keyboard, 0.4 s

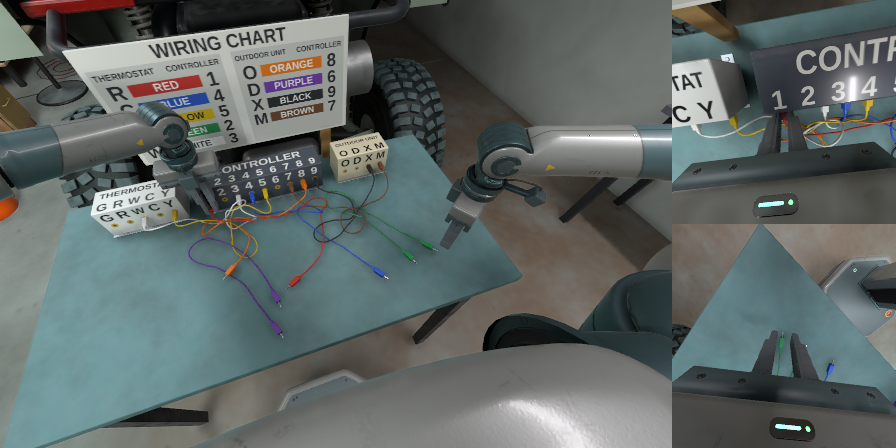R 265 557 353, 0 100 0, -61 0 -79, 25. L -335 588 470, -1 100 3, 95 0 31, 11. Base. Camera 634, 0 82 58, 100 0 0

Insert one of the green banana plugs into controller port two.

R> a24 f45 w19 q1 L> a4 r2 w11 i2 x11 B -1 0 0.0
